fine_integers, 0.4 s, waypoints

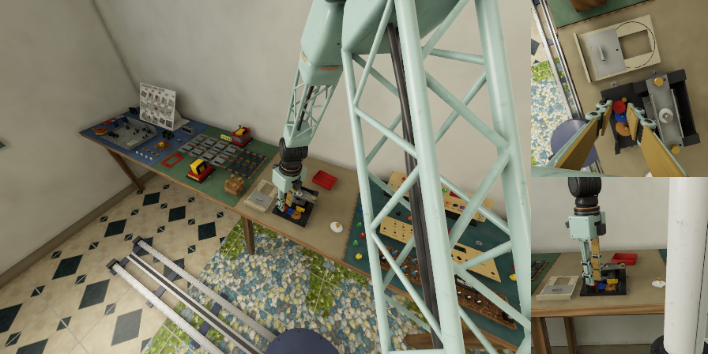R 545 407 63, 0 0 -100, 91 -41 0, 37. Camera 51 248 782, 61 33 -72, 48 -88 0
54495,40692,6291,-26322,-17124,-10,3699

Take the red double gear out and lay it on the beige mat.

54491,40691,4891,-26301,-17150,14,3699
